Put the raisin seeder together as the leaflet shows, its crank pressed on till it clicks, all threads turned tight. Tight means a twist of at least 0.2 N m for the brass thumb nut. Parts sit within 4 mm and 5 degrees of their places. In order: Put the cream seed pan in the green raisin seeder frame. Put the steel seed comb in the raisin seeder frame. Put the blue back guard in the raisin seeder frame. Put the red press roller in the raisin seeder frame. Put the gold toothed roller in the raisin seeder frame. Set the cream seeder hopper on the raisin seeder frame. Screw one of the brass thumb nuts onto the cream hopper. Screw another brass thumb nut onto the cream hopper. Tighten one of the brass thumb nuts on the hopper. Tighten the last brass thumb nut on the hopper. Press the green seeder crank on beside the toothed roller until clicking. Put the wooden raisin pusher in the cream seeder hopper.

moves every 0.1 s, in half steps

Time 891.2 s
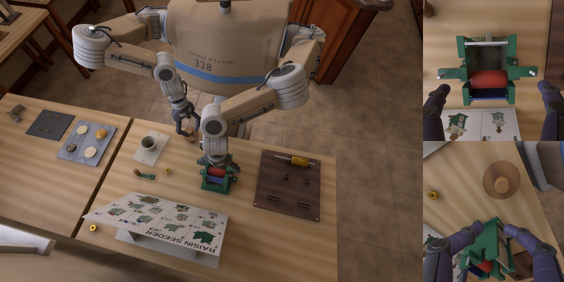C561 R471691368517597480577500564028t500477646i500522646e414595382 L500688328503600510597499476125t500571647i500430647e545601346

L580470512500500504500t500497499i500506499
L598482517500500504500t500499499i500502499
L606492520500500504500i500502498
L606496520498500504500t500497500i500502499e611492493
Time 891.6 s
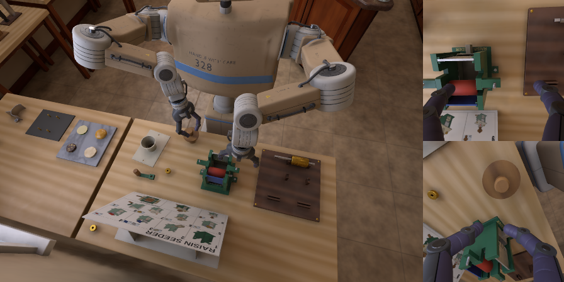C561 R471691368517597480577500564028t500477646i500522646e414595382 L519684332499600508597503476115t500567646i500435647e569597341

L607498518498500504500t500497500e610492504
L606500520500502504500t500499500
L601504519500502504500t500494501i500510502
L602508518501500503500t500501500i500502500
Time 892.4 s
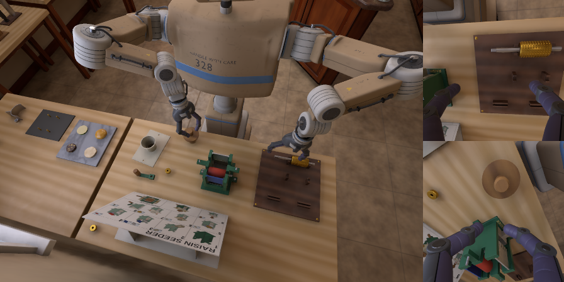C561 R471691368517597480577500564028t500477646i500522646e414595382 L564688339491599505596510476104t500562647i500441647e618603354

L596528516498500504500
L589536517498500504500
L575542514499500502500
L559544512499500502500
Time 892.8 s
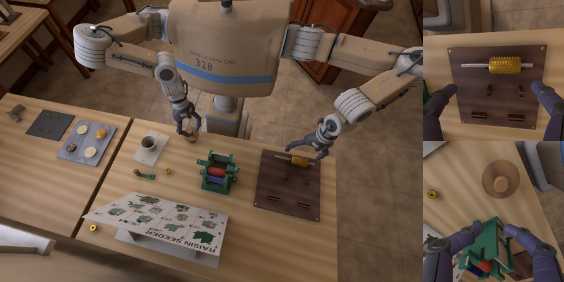C561 R472691368516597480577500564028t500477646i500522646e414595382 L584696343487599504596513475108t500563646i500439647e634613368

L539538508
L520526504497500501500
L509514505
hold
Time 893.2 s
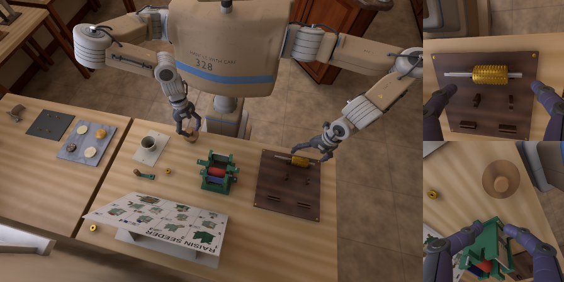C561 R471691368516597480577500564028t500477646i500522646e413595382 L590703344486599504596514475108t500563646i500439647e638617373

hold
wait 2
L497496501
L493496501
hold
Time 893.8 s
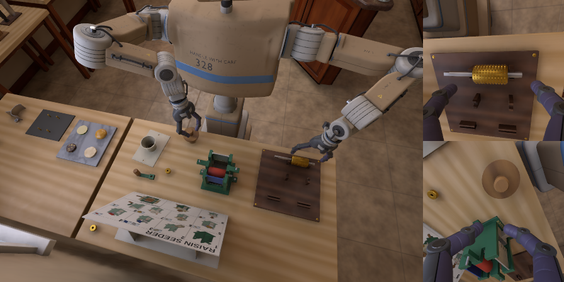C561 R471691368516597480577500564028t500477646i500522646e414595382 L589703343486599503596514475108t500563646i500439647e638617373

hold
hold
L501504503
L502514501
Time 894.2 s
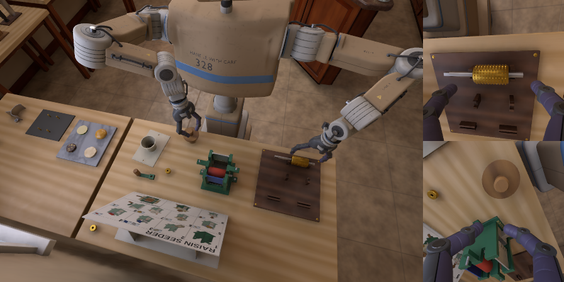C561 R471691368516597480577500564028t500477646i500522646e414595382 L589704343486599504596514475108t500563646i500439647e638617373

L502526501
L500536500500498500500
L501538503
L501534503e498518492
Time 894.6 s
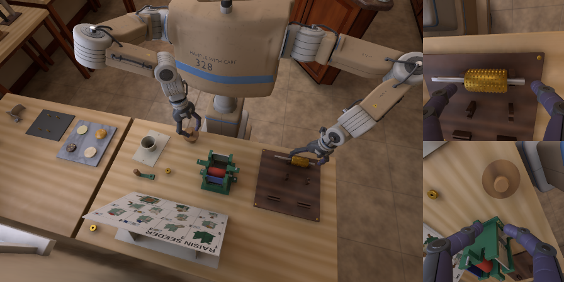C561 R471691368516597480577500564028t500477646i500522646e414595382 L590712343486599504596514476108t500563646i500439647e637619371

L498524504e497518494
L498512504
L499502502
hold
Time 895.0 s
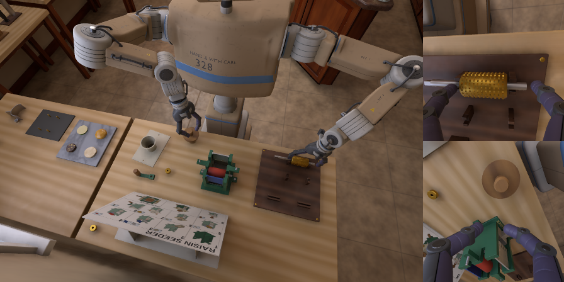C561 R471691368516597480577500564028t500477646i500522646e414595382 L590715343486599504596514476108t500563646i500439647e636621370

hold
Lt500493500i500504500
hold
Li500504500
Li500504500
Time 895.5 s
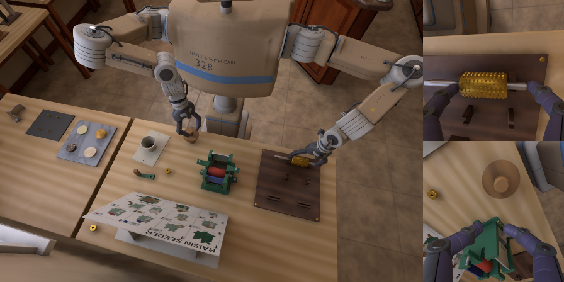C561 R471691368516597480577500564028t500477646i500522646e414595382 L590715343486599504596514476097t500556646i500442647e637621371

Li500504500
L498498504t500499500i500499500
Lt500498500i500499500
Lt500499500
Lt500493501i500514501
Lt500484501i500528500
Lt500476499i500538497
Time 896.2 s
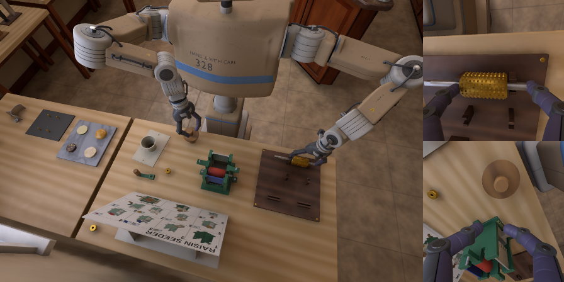C561 R471691368516597480577500564028t500477646i500522646e414595382 L590716343486599504596514476092t500554647i500445647e637621371

hold
Lt500476498i500536496
hold
Li500537496
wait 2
L499488502
L499478502
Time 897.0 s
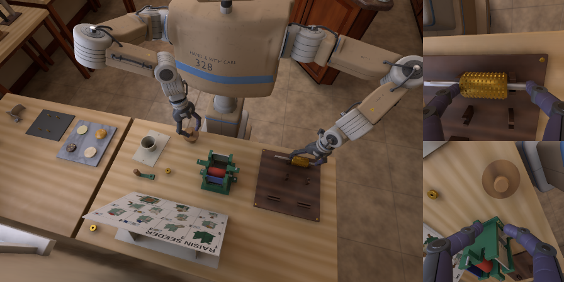C561 R471691368516597480577500564028t500477646i500522646e414595382 L590715343487599504596514476091t500553646i500446647e637621371

L495460502
L487444502
L472426501
L454420500
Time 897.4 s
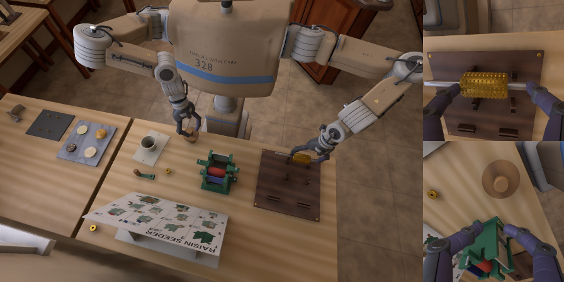C561 R472691368516597480577500564028t500477646i500522646e413595382 L587705343486599503596514476091t500553646i500446647e637619371

L432426499
L414436498
L402446496e431452435
L396458498e421454436
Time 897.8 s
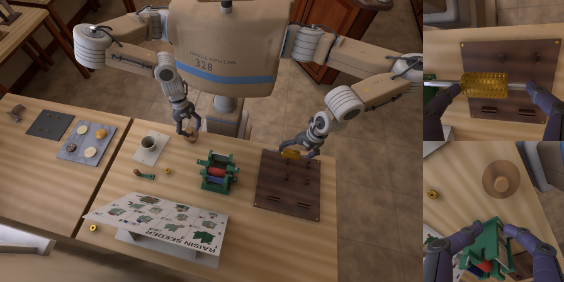C561 R471691368516597481577500564028t500477646i500522646e414595382 L570691341487599503596514476091t500554646i500446647e627610359

L392468497e413462438
L392476497e407472444
L389478498e402478450
L389482498e400484458
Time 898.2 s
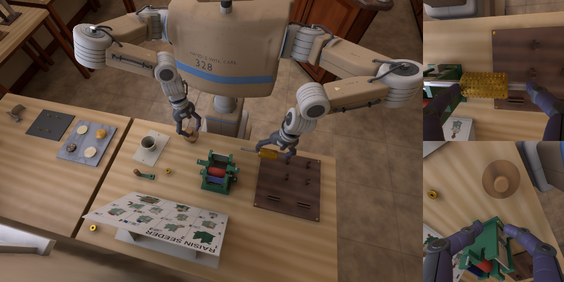C561 R471691368516597480577500564028t500477646i500522646e414595382 L547686340487599503596513476091t500554646i500446647e606603346

L392486497e399490467
L390490496e393492475
L390494496e395494483
L390498496e396498490
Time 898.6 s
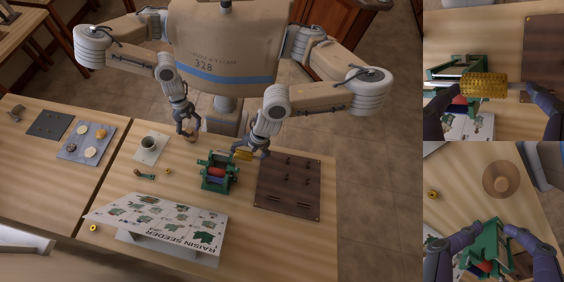C561 R471691368516597480577500564028t500477646i500522646e414595382 L523685338487599504596513476091t500554646i500446647e583600340

L402504496
L415508497
L439508498
L463506500
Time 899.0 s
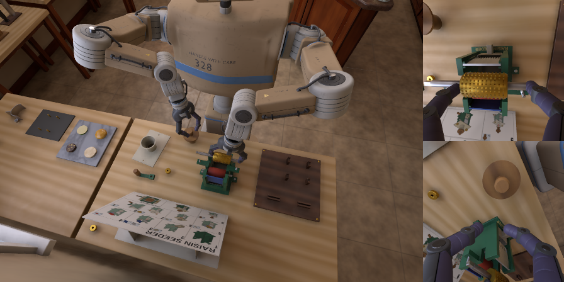C561 R471691368516597480577500564028t500477646i500522646e414595382 L504688337487599504596514476091t500554646i500446647e565602340

L487502499
hold
hold
hold
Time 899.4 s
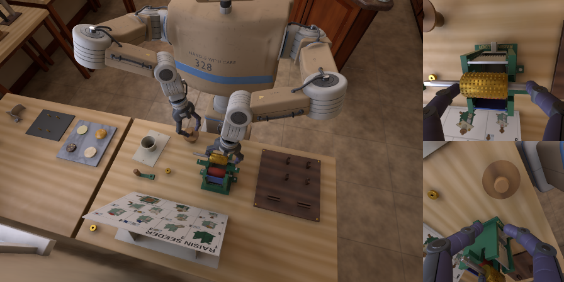C561 R471691368516597480577500564028t500477646i500522646e414595382 L503688336486599503596514476091t500554646i500446647e563603340

hold
hold
L503496504
L505496503
hold
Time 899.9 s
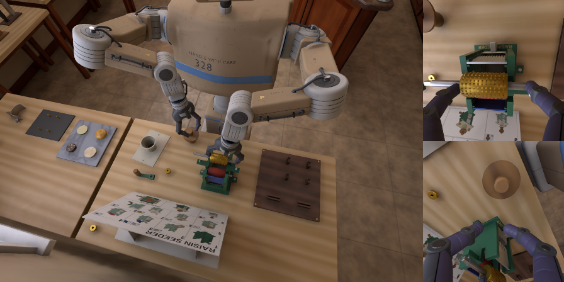C561 R471691368517597480577500564028t500477646i500522646e414595382 L503689336486599503596514476091t500554646i500446647e564603340

hold
hold
L500500504
L498506504
L498514504
